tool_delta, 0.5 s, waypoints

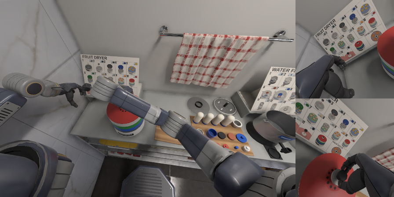R -132 439 349, 0 100 0, 20 0 98, 27, tips 15 25 124, 24 67 125, 6 67 125, -10 43 56, -22 42 51. L -375 429 354, 0 100 0, -2 0 -100, 69, tips 15 -5 124, 24 -88 125, 6 -89 125, -10 -40 66, -21 -39 59. Base. Head 5 50. Camera 1502, 0 77 64, 100 0 0

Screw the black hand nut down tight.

R499500500500500511509t500495500i500506500m500506500r500500500l501499500 L501500500500500500501t500500500i500500500m500500500r500500499l500500500 B500500500 E501499
